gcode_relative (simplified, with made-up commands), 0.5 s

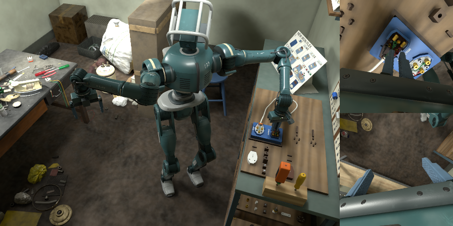R 164 -571 345, 0 0 -100, 0 100 0, 110. L 388 395 90, 2 0 -100, -23 -97 -1, 12. Base. Camera 1193 -546 1253, -68 25 -69, 35 94 0

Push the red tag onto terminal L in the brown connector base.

T2 G91 G1 X0.1 Y0.2 Z-3.4 A0.0 B0.0 C0.0 S0.0
